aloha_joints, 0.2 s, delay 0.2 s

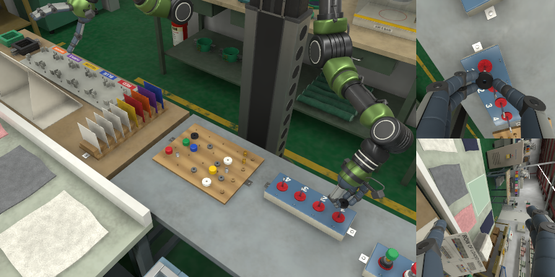R joints 14 15 117 0 -109 0, 649 -362 402, 87 -22 -44, 43 -11 90, 126, tips 0 -75 146, 12 74 147, -12 74 147. L joints 50 18 73 39 -82 99, 461 564 102, 0 0 -100, 88 -47 0, 22, tips 0 20 145, 12 -20 147, -12 -19 147. Torso joints 819. Base. Camera 1138 626 897, -56 -45 -69, -61 79 -1
[0.870, 0.306, 1.266, 0.687, -1.436, 1.736, 0.17, 0.000, 0.020, 0.145, 0.012, -0.020, 0.147, -0.012, -0.019, 0.147, 0.247, 0.270, 2.049, 0.002, -1.898, -0.002, 1.00, 0.000, -0.075, 0.146, 0.012, 0.074, 0.147, -0.012, 0.074, 0.147, 0.819, 0.000, 0.000, 0.000]

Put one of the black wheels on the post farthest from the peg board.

[0.874, 0.318, 1.240, 0.687, -1.425, 1.723, 0.06, 0.000, 0.014, 0.144, 0.012, -0.015, 0.146, -0.012, -0.014, 0.145, 0.247, 0.270, 2.048, 0.001, -1.898, -0.002, 1.00, 0.000, -0.075, 0.146, 0.012, 0.074, 0.147, -0.012, 0.074, 0.147, 0.819, 0.000, 0.000, 0.000]
